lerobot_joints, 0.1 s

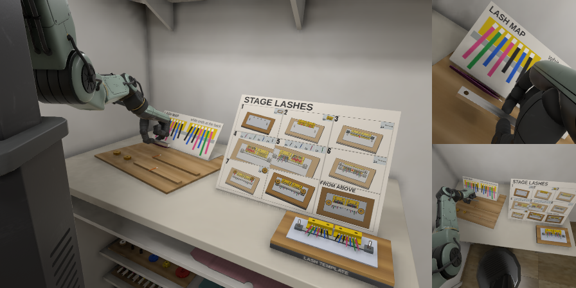R joints 5 12 75 -29 -58 50, 648 -118 51, 4 -3 -100, 70 -71 5, 2, tips 22 40 128, 24 69 131, 8 54 76, -13 51 67. Torso joints 826. Base. Camera -353 -259 384, 94 -8 -32, -8 -100 3
{"j1.pos": 4.5, "j2.pos": 12.0, "j3.pos": 74.8, "j4.pos": -29.5, "j5.pos": -57.9, "j6.pos": 50.2, "grip.pos": 2, "thumb_x.pos": 22.4, "thumb_y.pos": 40.4, "thumb_z.pos": 128.2, "index_x.pos": 24.4, "index_y.pos": 68.6, "index_z.pos": 130.6, "middle_x.pos": 8.3, "middle_y.pos": 54.0, "middle_z.pos": 76.2, "ring_x.pos": -13.4, "ring_y.pos": 51.4, "ring_z.pos": 67.3, "t1.pos": 825.6, "forward.pos": 0.0, "left.pos": 0.0, "turn_left.pos": 0.0}

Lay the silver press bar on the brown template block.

{"j1.pos": 10.0, "j2.pos": 4.5, "j3.pos": 85.3, "j4.pos": -25.2, "j5.pos": -57.6, "j6.pos": 41.9, "grip.pos": 0, "thumb_x.pos": 23.3, "thumb_y.pos": 47.0, "thumb_z.pos": 125.7, "index_x.pos": 25.4, "index_y.pos": 61.7, "index_z.pos": 127.1, "middle_x.pos": 8.3, "middle_y.pos": 54.0, "middle_z.pos": 76.1, "ring_x.pos": -13.4, "ring_y.pos": 51.5, "ring_z.pos": 67.2, "t1.pos": 825.7, "forward.pos": 0.0, "left.pos": 0.1, "turn_left.pos": 0.0}
